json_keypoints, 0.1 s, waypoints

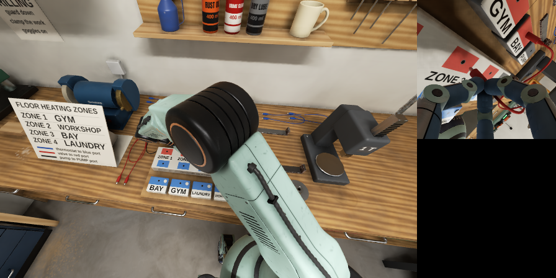R 372 277 118, 20 -71 -68, 19 -65 74, 1, tips 0 -11 147, 7 2 143, -7 2 143. Base. Camera 41 219 675, 57 7 -82, 13 -99 0
{"arm": {"points": [348.8, 362.7, 199.2, 370.2, 284.3, 110.3, 374.3, 270.6, 125.9], "thumb": [0.0, -11.3, 146.9], "index": [7.0, 1.7, 143.3], "middle": [-7.0, 1.7, 143.3]}, "base": [0.0, 0.0, 0.000]}

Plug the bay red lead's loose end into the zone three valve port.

{"arm": {"points": [348.6, 364.8, 183.1, 370.0, 286.1, 94.5, 374.0, 272.7, 109.7], "thumb": [0.0, -4.0, 143.6], "index": [-8.0, -4.2, 132.5], "middle": [7.8, -4.1, 132.5]}, "base": [-0.3, 0.1, -0.001]}
